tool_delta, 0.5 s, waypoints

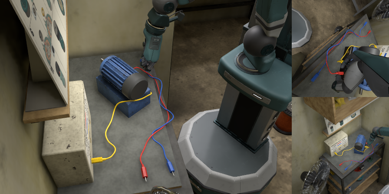R -7 671 795, -37 77 52, -1 56 -83, 15, tips 17 26 106, 17 68 108, 6 44 75. Base. Camera 781, 0 74 67, 100 0 0

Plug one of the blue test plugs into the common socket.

R504480517501517539501t500500500i500500500m500500500 B500500500
